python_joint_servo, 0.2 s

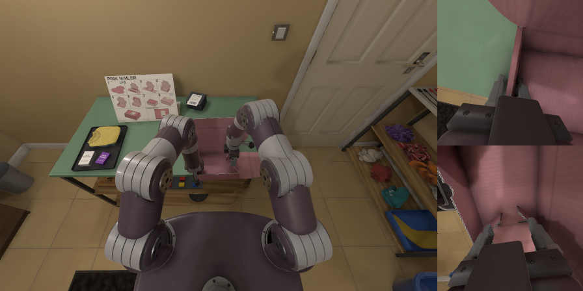R joints -15 55 13 87 0 24 -81, 497 -71 822, 1 1 -100, 99 11 1, 77. L joints -15 47 42 90 31 -29 -14, 480 137 769, 46 13 -88, 6 -99 -11, 28. Torso joints 738. Base. Head 0 54. Camera 34 0 1605, 57 0 -82, 0 -100 0
right.servo_j([-0.268, 0.962, 0.225, 1.512, 0.005, 0.422, -1.415])
right.gripper.move(0.077)
left.servo_j([-0.259, 0.813, 0.741, 1.570, 0.536, -0.498, -0.251])
left.gripper.move(0.028)
torso.move(0.738)
base.move(0.000, 0.000, 0.000)
head.move(0.000, 0.950)

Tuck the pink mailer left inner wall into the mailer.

right.servo_j([-0.265, 0.982, 0.228, 1.500, 0.014, 0.419, -1.426])
right.gripper.move(0.078)
left.servo_j([-0.257, 0.814, 0.729, 1.568, 0.552, -0.476, -0.271])
left.gripper.move(0.000)
